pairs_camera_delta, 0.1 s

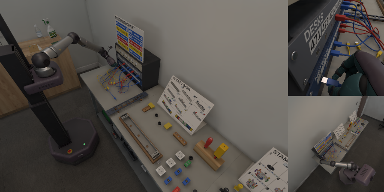R -304 -345 1751, 43 41 80, 51 62 -60, 3, tips 15 35 124, 16 60 125, 7 45 64, -11 42 57, -22 41 52. Base. Camera 1842, 2 -71 -70

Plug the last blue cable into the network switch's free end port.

position x=+1 y=-3 z=-2 rotation rx=+0.1 ry=+0.0 rz=-0.1 grip=-2 thumb thumb_x=+2 thumb_y=+7 thumb_z=-2 index index_x=+1 index_y=-9 index_z=-2 middle middle_x=+0 middle_y=+0 middle_z=+0 ring ring_x=+0 ring_y=+1 ring_z=-1 little little_x=+0 little_y=+0 little_z=+0 | base forward=+0 left=+0 turn_left=+0.0
